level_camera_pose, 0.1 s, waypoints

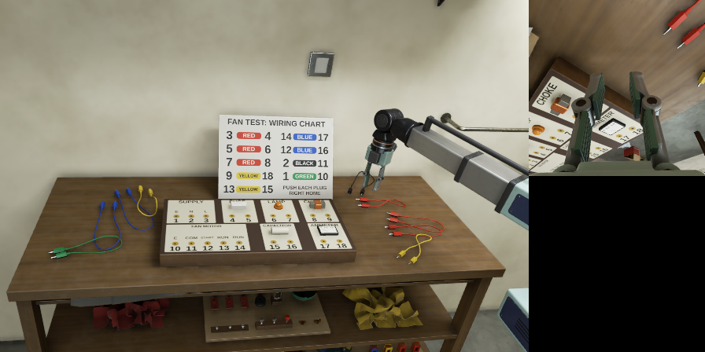R 425 741 1330, -6 99 -8, 78 0 -62, 27. Base. Camera 884, 4 49 87, 100 -9 0
R606685582494599492578500438027 B500500500

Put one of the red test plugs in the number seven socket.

R611688587488598487573500432027 B500499500
